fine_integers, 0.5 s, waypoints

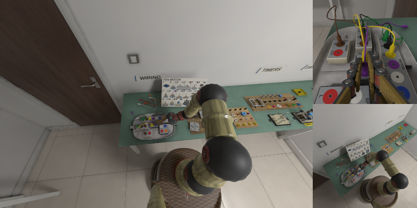R 419 176 67, -6 88 -47, 100 7 1, 10. Base. Camera 48 189 934, 56 -2 -83, -3 -100 0
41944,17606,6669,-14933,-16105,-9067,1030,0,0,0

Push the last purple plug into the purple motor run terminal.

41962,17571,6609,-14937,-16109,-9065,2047,-4,12,1
